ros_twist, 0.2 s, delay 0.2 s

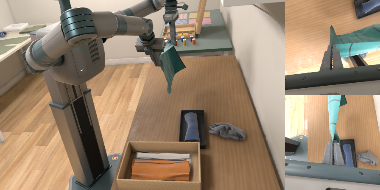R 441 159 360, -12 49 -87, 97 24 0, 2. L 369 456 361, 1 -1 -100, 24 -97 1, 3. Base. Camera 1123 -855 895, -54 68 -50, 82 56 -13

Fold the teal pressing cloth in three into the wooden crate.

right_twist: {linear: {x: 0.001, y: -0.004, z: 0.000}, angular: {x: 0.00, y: 0.00, z: 0.00}}
right_gripper: {position: 0.000}
left_twist: {linear: {x: 0.001, y: -0.004, z: 0.001}, angular: {x: 0.00, y: 0.00, z: 0.00}}
left_gripper: {position: 0.000}
cmd_vel: {linear: {x: -0.091, y: 0.058}, angular: {z: 0.34}}
